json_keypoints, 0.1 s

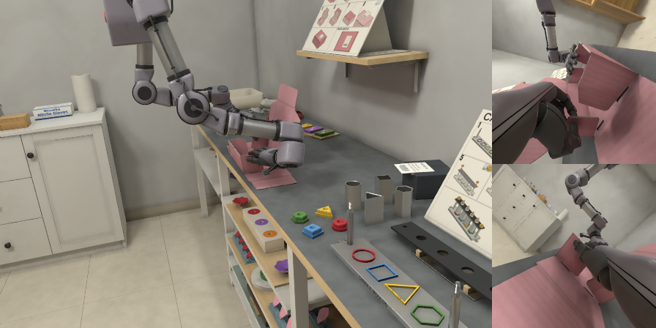R 355 -160 802, 2 49 -87, -26 84 47, 29, tips 56 104 74, 30 143 95, 5 153 102, -20 144 97, -44 120 87. L 394 104 854, 64 -20 -74, -4 96 -29, 0, tips 15 -36 108, 21 -49 109, 5 -44 73, -11 -40 65, -27 -38 58. Base. Camera 49 -1466 1318, 17 93 -33, 98 -21 -8
{"right": {"points": [353.4, -218.6, 906.5, 361.7, -180.4, 790.4, 349.0, -138.9, 813.6], "thumb": [55.7, 104.0, 74.2], "index": [30.4, 143.2, 95.1], "middle": [5.0, 153.3, 102.2], "ring": [-20.1, 144.5, 97.3], "little": [-43.8, 120.1, 87.4]}, "left": {"points": [317.7, 127.7, 942.7, 394.0, 113.3, 850.7, 394.9, 94.2, 856.5], "thumb": [14.5, -36.1, 107.8], "index": [21.0, -48.9, 109.1], "middle": [5.0, -43.8, 72.8], "ring": [-11.3, -40.2, 64.6], "little": [-27.1, -37.6, 58.1]}, "base": [0.0, 0.0, 0.000]}

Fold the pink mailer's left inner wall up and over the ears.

{"right": {"points": [353.4, -218.6, 906.5, 361.7, -180.5, 790.4, 348.9, -138.8, 813.7], "index": [30.2, 143.3, 96.0], "middle": [5.0, 153.4, 102.0], "ring": [-20.4, 144.5, 97.2], "little": [-43.7, 121.7, 86.0]}, "left": {"points": [305.6, 126.5, 932.3, 386.7, 113.0, 844.2, 387.4, 93.9, 850.1], "thumb": [17.8, -50.0, 101.0], "index": [20.1, -35.7, 99.4], "middle": [5.0, -43.8, 69.8], "ring": [-11.4, -40.2, 61.6], "little": [-27.0, -37.5, 56.2]}, "base": [0.1, -0.1, 0.000]}
